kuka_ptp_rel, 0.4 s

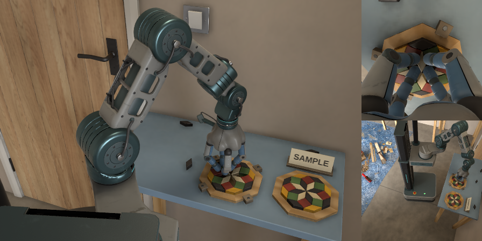R joints -20 72 28 116 0 36 32, 435 -219 838, 0 0 -100, 12 -99 0, 16, tips 0 -17 158, 17 0 158, 0 18 157, -17 0 157. Torso joints 583. Base. Camera -432 -164 1626, 81 7 -58, 8 -100 -1

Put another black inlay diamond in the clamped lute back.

PTP_REL {A1 0.88, A2 -4.07, A3 -1.57, A4 -4.60, A5 -0.01, A6 6.09, A7 0.17}
GRIP(19.9)
SET_thumb({thumb_x 0.0, thumb_y -2.0, thumb_z -0.1})
SET_index({index_x 1.9, index_y 0.0, index_z -0.1})
SET_middle({middle_x 0.0, middle_y 2.2, middle_z -0.1})
SET_ring({ring_x -1.9, ring_y 0.0, ring_z -0.2})
